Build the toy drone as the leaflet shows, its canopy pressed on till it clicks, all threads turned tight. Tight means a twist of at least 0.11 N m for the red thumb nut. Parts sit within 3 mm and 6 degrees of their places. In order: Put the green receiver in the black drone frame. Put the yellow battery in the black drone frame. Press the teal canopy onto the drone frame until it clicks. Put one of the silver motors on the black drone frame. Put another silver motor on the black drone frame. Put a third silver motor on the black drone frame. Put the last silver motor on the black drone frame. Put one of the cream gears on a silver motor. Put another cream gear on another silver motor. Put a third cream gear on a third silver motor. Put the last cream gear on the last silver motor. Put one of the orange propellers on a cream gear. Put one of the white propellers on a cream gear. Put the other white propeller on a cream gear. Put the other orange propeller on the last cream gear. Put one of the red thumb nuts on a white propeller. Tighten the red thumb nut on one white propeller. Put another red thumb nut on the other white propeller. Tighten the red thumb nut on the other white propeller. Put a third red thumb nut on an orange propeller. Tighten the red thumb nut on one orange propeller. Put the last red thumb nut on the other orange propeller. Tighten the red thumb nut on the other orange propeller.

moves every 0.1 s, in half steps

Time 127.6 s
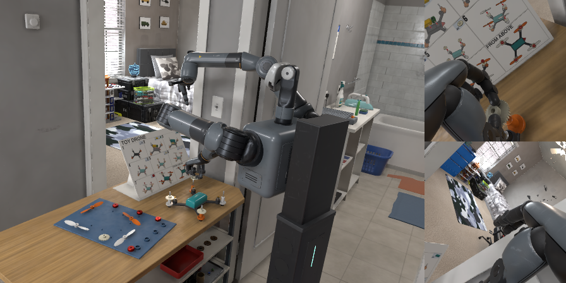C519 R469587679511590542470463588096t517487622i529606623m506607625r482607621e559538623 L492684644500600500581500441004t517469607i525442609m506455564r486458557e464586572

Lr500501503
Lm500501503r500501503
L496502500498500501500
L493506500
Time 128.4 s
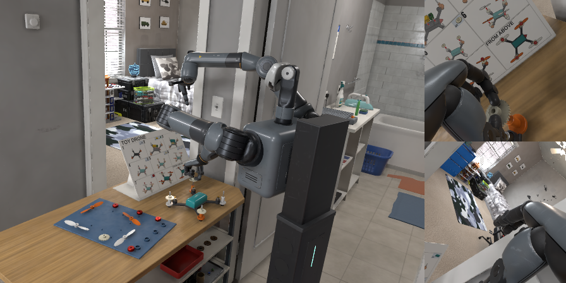C519 R469587679511590542470463588096t517487622i529606623m506607625r482607621e559538623 L490686644500600500581500441003t517469608i525442609m506456568r487459561e464587572

L497510499
L500510500
L500506500
L500502500
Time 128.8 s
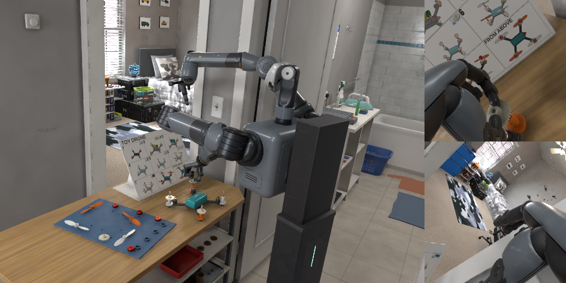C519 R469587679511590542470463588096t517487622i529606623m506607625r482607621e559538623 L490688644500600500581500441003t517469608i525442609m506456568r487459561e464588572

hold
hold
L502506499
L503512501
L503516501
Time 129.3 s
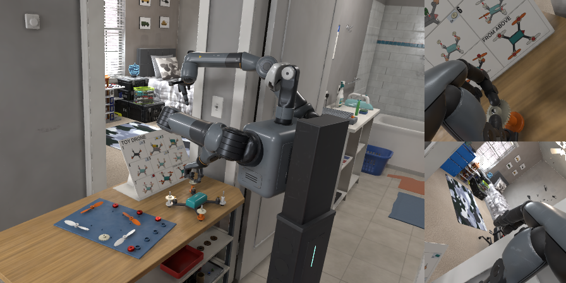C519 R469587679511590542470463588096t517487622i529606623m506607625r482607621e559538623 L490689644500600500581500441003t517469608i525442609m506456568r487459561e465589572

L500518500
L500518500
L500516500
L502512499
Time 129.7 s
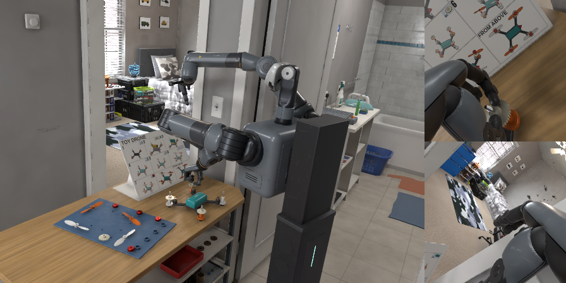C519 R469587679511590542470463588096t517487622i529606623m506607625r482607621e559538623 L490693644500600500581500441003t517469608i525442609m506456568r487459561e465591573

L502506499
L500502500
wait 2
Lt500499499i500501499
Lt500500501i500501500
Lt500501500i500499500
Lt500502500i500498500
L500498500t500503500i500497500
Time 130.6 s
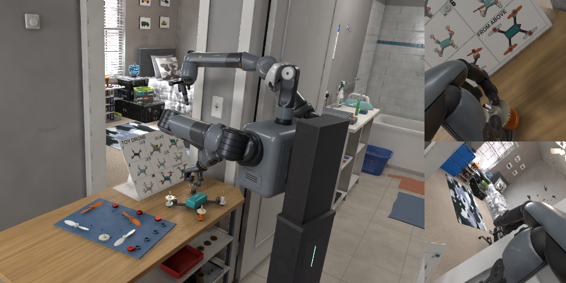C519 R469587679511590542470463588096t517487622i529606623m506607625r482607621e559538623 L490694644500600500581500441005t517470607i525441609m506456568r487459561e465592573

L500492500t500504500i500497500
L496478493t501505500i501493500m500500503r500501502
L487468482t501502500m500500505r500501504
L469470458500498500500t501500500m500500505r500501505
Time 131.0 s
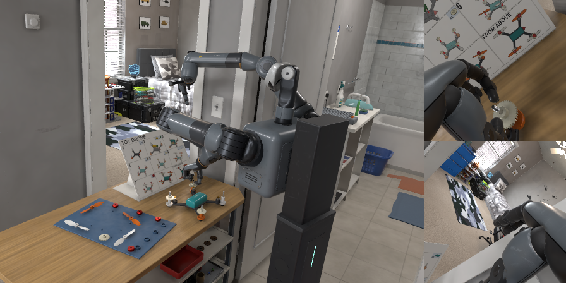C519 R469587679511590542470463588096t517487622i529606623m506607625r482607621e559538623 L489690642500600500581500441013t517475607i526435609m506457570r487460562e463589571

L450478432500494500500t500499500m500500504
L436484413500492500500t500499500r500500502
L429490403500492500500r500500501
L427494399498490501500e468468411
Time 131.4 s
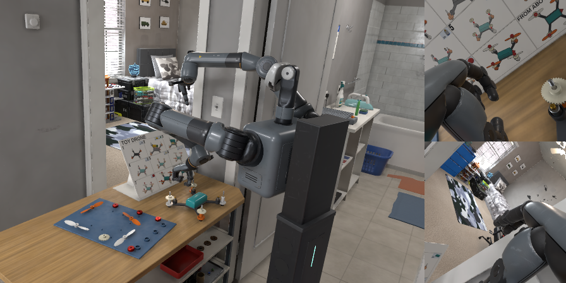C519 R469587679511590542470463588096t517487622i529606623m506607625r482607621e559538623 L476686624500600500584500446012t518474607i526433609m506457574r487460566e455582555

L426496398498490501500
L424496399500490500500
L425500396499490498500m500500501
L425502396497490499500
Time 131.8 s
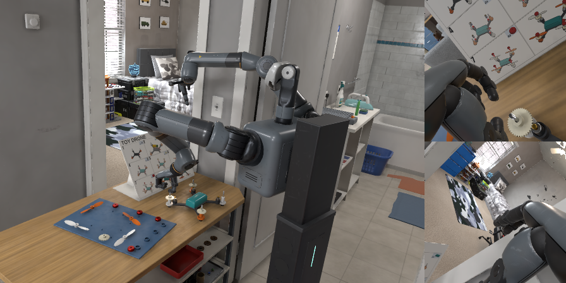C519 R469587679511590542470463588096t517487622i529606623m506607625r482607621e559538623 L459685602500600500588500452012t518474607i526433609m506457574r487460566e450576531

L425504396498490501500
L426504398498490501500
L426504398500490500500
L426506398500490500500
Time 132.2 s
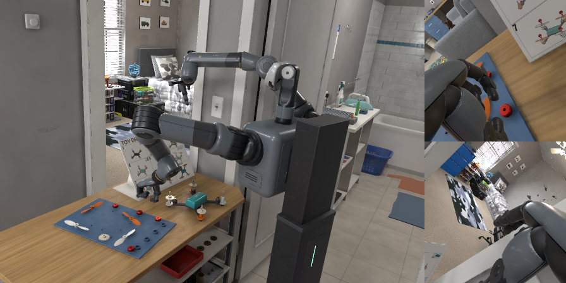C519 R469587679511590542470463588096t517487622i529606623m506607625r482607621e559538623 L443686579500600500591500459012t518474607i526433609m506457575r487460566e454575506

L425508396500490500500
L425512396500488500500e542510412
L426514398497490499500
L427514399497490499500
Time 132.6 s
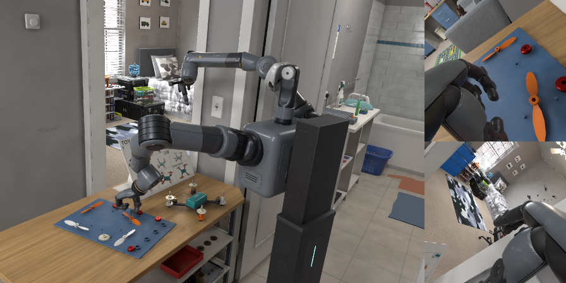C519 R469587679511590542470463588096t517487622i529606623m506607625r482607621e559538623 L427688557500600500594500466012t518474607i526433609m506457575r487460566e463576487

L429516403500490500500
L439524411500492500500
L449528426500494500500
L466530453
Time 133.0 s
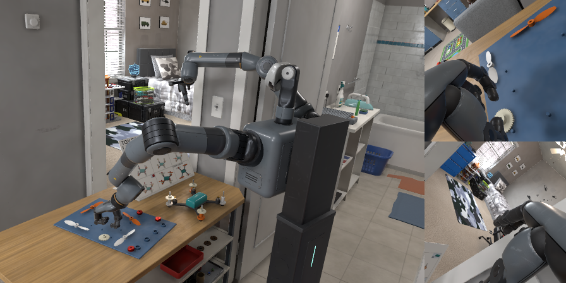C519 R469587679511590542470463588096t517487622i529606623m506607625r482607621e559538623 L413693537501600500596499472012t518474607i526433609m506457575r487460566e466577483

L482530478
L493518493
hold
hold
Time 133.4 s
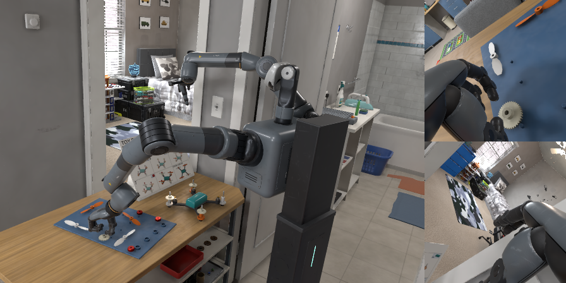C519 R469587679511590542470463588096t517487622i529606623m506607625r482607621e559538623 L410697534501600500596500473012t518474607i526433609m506457575r487460566e464578485

hold
L500508504
L503516508
L503518508
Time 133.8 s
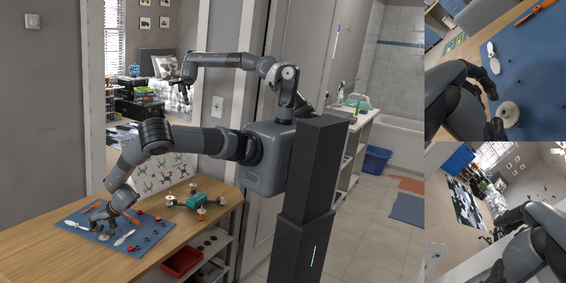C519 R469587679511590542470463588096t517487622i529606623m506607625r482607621e559538623 L411699535500600500596500473012t518474607i526433609m506457575r487460566e463578486

L502516506501500502500
L500516504
L501514502
L502512499
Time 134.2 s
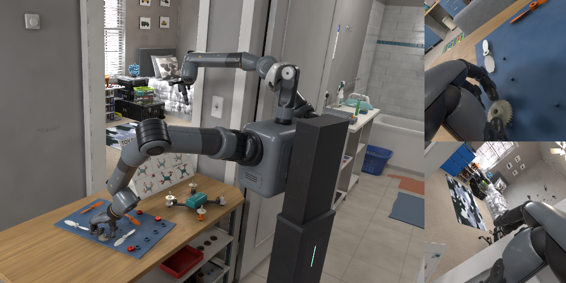C519 R469587679511590542470463588096t517487622i529606623m506607625r482607621e559538623 L411703536500600501596500473012t518474607i526433609m506457575r487460566e460580489

L500508500e499508498
hold
hold
hold
hold
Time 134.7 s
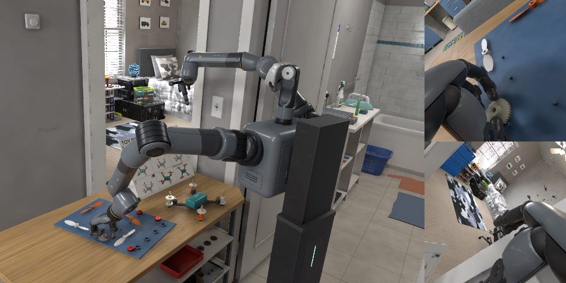C519 R469587679511590542470463588096t517487622i529606623m506607625r482607621e559538623 L411703536500600501596501473011t518473607i526434609m506457575r487460566e460581489

Lt499500501
hold
Lt500498501i500503500
Lt500496501i500505500
L499502498
Li500505500
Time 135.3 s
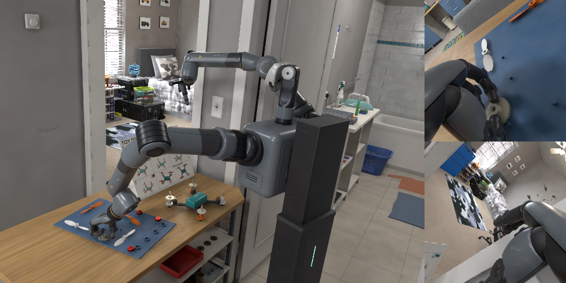C519 R469587679511590542470463588096t517487622i529606623m506607625r482607621e559538623 L411703536500600501596500473005t517469607i525438609m506457575r487460566e460581489

Lt500499500i500505500
Lt500499500i500503500
L502502499t500501500i500499500
Li500502499m500500499
Lt501498499i500504498m500500497r500500497
Lt500498499
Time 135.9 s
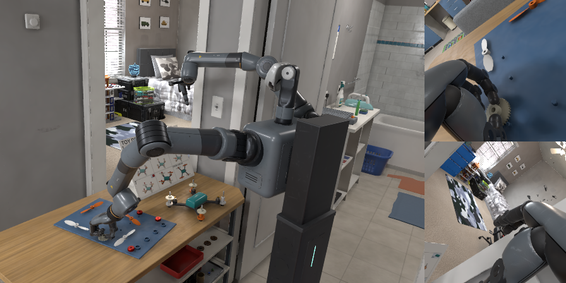C519 R469587679511590542470463588096t517487622i529606623m506607625r482607621e559538623 L411703536500600501596501473004t517469607i525441609m506457574r487460566e460581489

L500498500t500496499i499505498m500500497r500500497
L502482499m500500497r500500497
L505464504m500500497r500500497
L522450519500504500500t501496499i500505498m500500497r500500497
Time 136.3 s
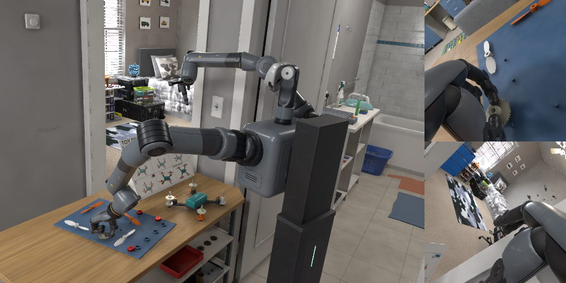C519 R469587679511590542470463588096t517487622i529606623m506607625r482607621e559538623 L411700536500600500596500473003t517469607i525442609m506456570r487460561e463579486

L543442539500506500500t501495499m500500497r500500497
L566444560500510500500
L580454575500514500500m500500497r500499498
L588464579500518500500
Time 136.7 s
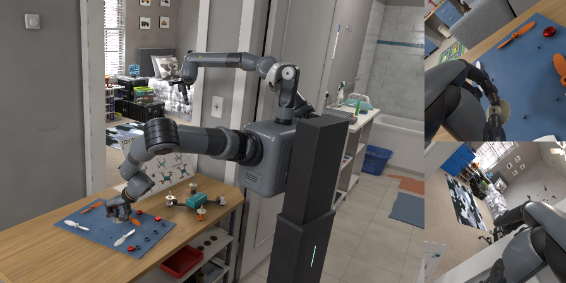C519 R469587679511590542470463588096t517487622i529606623m506607625r482607621e559538623 L425688548499600500594501465003t517469607i525442609m506456567r487460558e468576481

L592470582500518500500
L595474584499518498500m500499498r500499499
L595476584499518498500
L598480580500520500500
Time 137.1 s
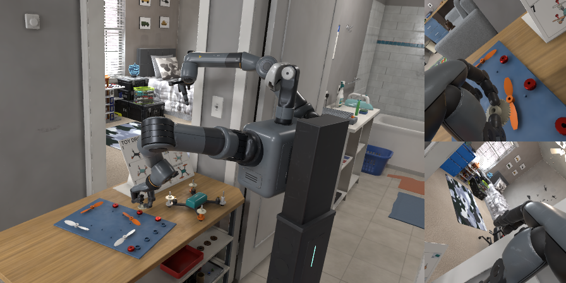C519 R469587679511590542470463588096t517487622i529606623m506607625r482607621e559538623 L443682564499600500589500454003t517468607i525442609m506456565r487458557e464576486

L599484579500520500500e459504566
L601486578500520500500e455504583
L603486577502518499500e457508598
L608490574501518497500e461516607
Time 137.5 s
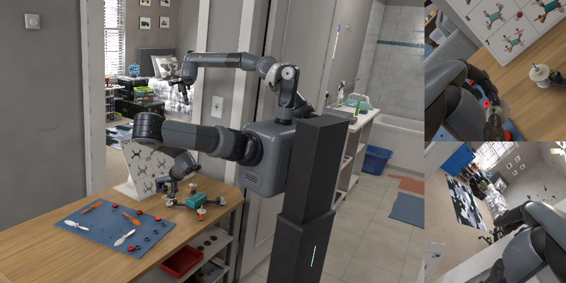C519 R469587679511590542470463588096t517487622i529606623m506607625r482607621e559538623 L467678583499600500580501440003t517468607i525442609m506455564r487458557e454578503

L609492571499520498500e469520619
L610494570500520500500
L612494569502518499500
L613496566502518499500
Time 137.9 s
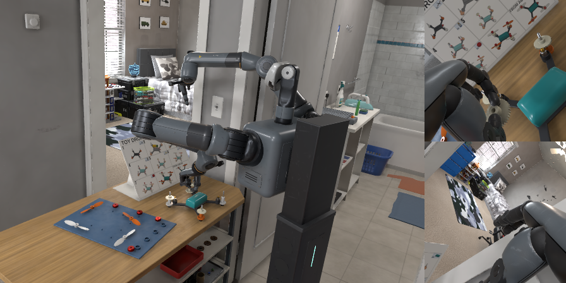C519 R469587679511590542470463588096t517487622i529606623m506607625r482607621e559538623 L491676598500600500570500429003t517468607i525442609m506455564r487458557e449583531

L613500563500518500500
L614502561500518500500
L613504559502518499500
L600510553502514499500
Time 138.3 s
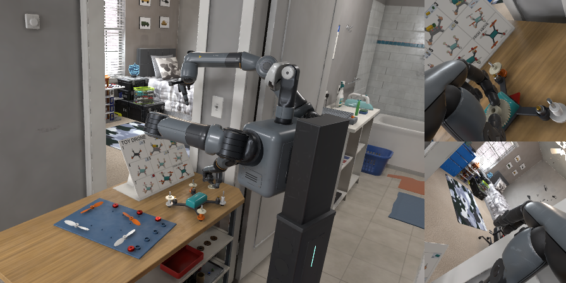C519 R469587679511590542470463588096t517487622i529606623m506607625r482607621e559538623 L516677612500600500560500420003t517468607i525442609m506455564r487458557e456592559

L584518544500510500500
L553526528500506500500
L525530513502504499500
L508520502
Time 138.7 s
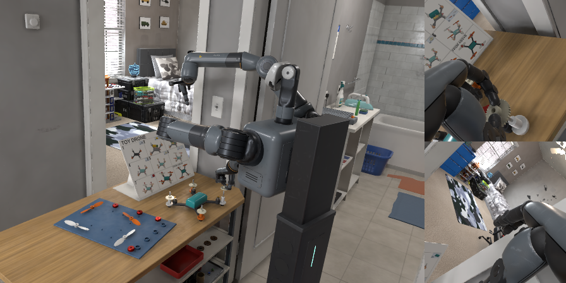C519 R469587679511590542470463588096t517487622i529606623m506607625r482607621e559538623 L528682619500600500556500417003t517468607i525442609m506455564r487458557e464599572

hold
hold
hold
L497502502
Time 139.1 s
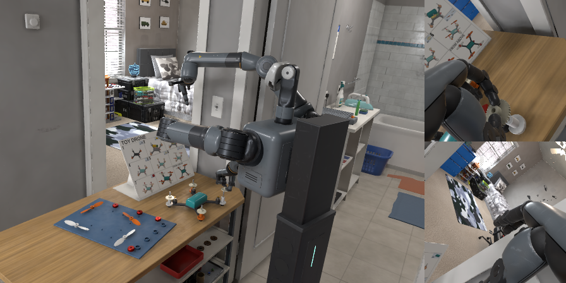C519 R469587679511590542470463588096t517487622i529606623m506607625r482607621e559538623 L528683619500600500556500417003t517468607i525442609m506455564r487458557e464599572

L494506502498498501500
L494508502
L494508502
L494510502
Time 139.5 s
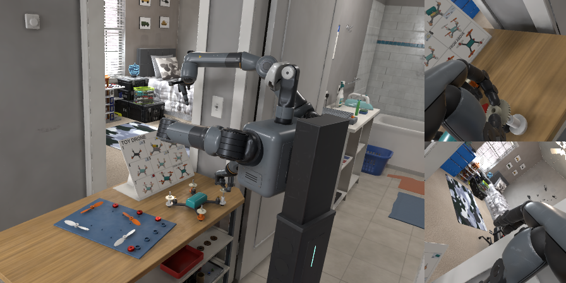C519 R469587679511590542470463588096t517487622i529606623m506607625r482607621e559538623 L527684619500600500556500417003t517468607i525442609m506455564r487458557e464600572

L494510502
L498510501
L500508500
hold
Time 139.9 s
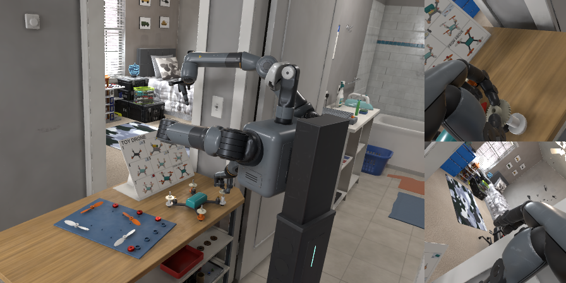C519 R469587679511590542470463588096t517487622i529606623m506607625r482607621e559538623 L527686619500600500556500417003t517468607i525442609m506455564r487458557e464601572

L500502500
hold
hold
L500506500
L500512500
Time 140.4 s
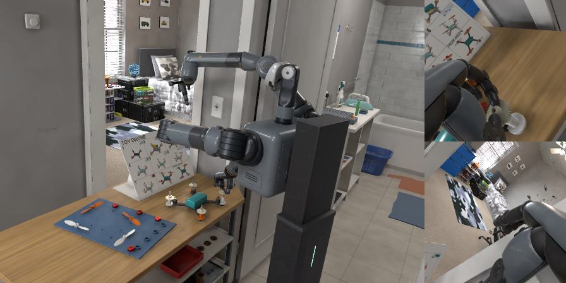C519 R469587679511590542470463588096t517487622i529606623m506607625r482607621e559538623 L527687619500600500556500417003t517468607i525442609m506455564r487458557e464601572

L502516499
L502518499
L501518502
L501516502
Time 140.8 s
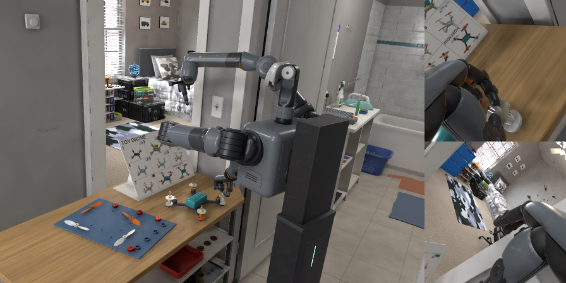C519 R469587679511590542470463588096t517487622i529606623m506607625r482607621e559538623 L527691619500600500556500417003t517468607i525442609m506455564r487458557e465603572

L500512500
L500508500
hold
hold
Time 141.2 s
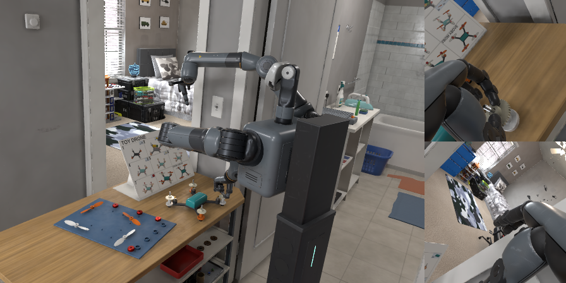C519 R469587679511590542470463588096t517487622i529606623m506607625r482607621e559538623 L527693619500600500556500417003t517468607i525442609m506455564r487458557e465604573

Lt502497499i500504498r500499499
Lt501499500i500501500r500499500
Lt500501500i500499500r500501500
Lt499501500r500501501
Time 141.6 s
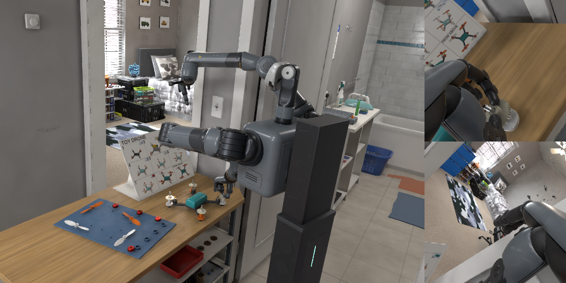C519 R469587679511590542470463588096t517487622i529606623m506607625r482607621e559538623 L527693619500600500556500417004t517470607i525441609m506455564r487458557e465604572

L500498500t499502500i500498500
L500492500t500503500i500497500
L500476500t500505500i500493500m500500502r500500501
L502458499t501503500i501495500m500501506r500501505
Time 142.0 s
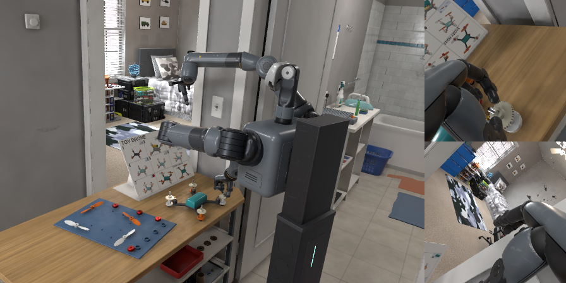C519 R469587679511590542470463588096t517487622i529606623m506607625r482607621e559538623 L527689619500600500556500417011t517474607i525436609m506456565r487458558e465603572

L502440499t501500500m500501507r500501505
L502434499m500501507r500501506
L500452500m500500505r500500505
L500476500
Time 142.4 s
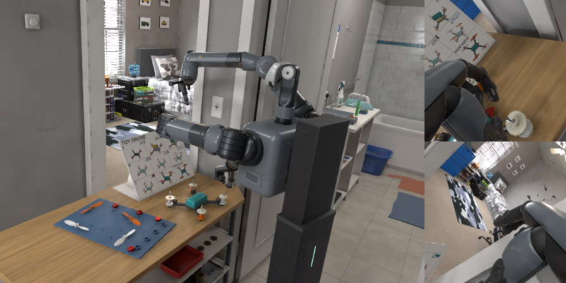C519 R469587679511590542470463588096t517487622i529606623m506607625r482607621e559538623 L527678619500600500556500417010t517473607i526435609m506457573r487460565e463595571

L500492500500500500500m500499502r500500502
hold
L500500500
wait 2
Lt500503504i500496505m500500504
Lt499513513i501483514m500496522
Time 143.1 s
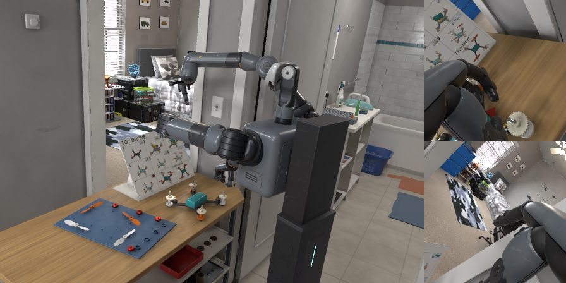C519 R469587679511590542470463588096t517487622i529606623m506607625r482607621e559538623 L527677619500600500556500417012t518473608i526434611m506456575r487460566e463595571

Lt499528516i503469515m500475542
Lt500535510i503469508m500451543
Li502477499m500443526
Li501489498m500463508
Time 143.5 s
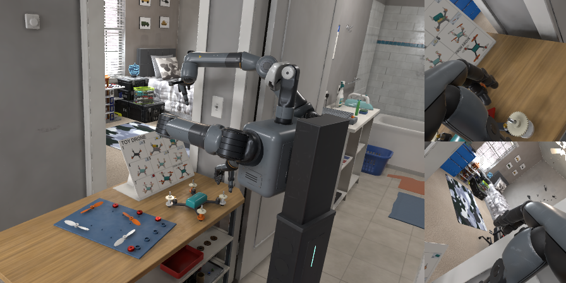C519 R469587679511590542470463588096t517487622i529606623m506607625r482607621e559538623 L527677619500600500556500417086t517508623i529399625m506412624r487460566e463595571

Lt500505499m500480500
hold
Lm500496500
hold
hold
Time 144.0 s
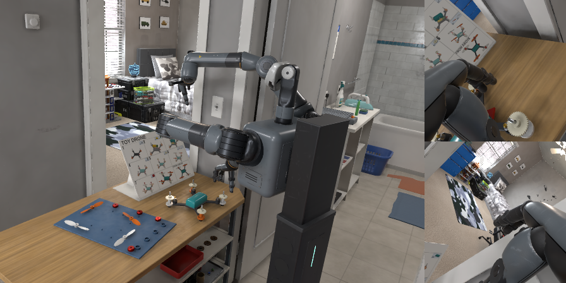C519 R469587679511590542470463588096t517487622i529606623m506607625r482607621e559538623 L527677619500600500556500417096t517513622i529394623m506393625r487460566e463595571

hold
L486490492500496500500t500489502i499509502m500505500
L468480483500490500500t500484502i499514502m500510500
L444480471502476499500t500484501i499515501m500512500
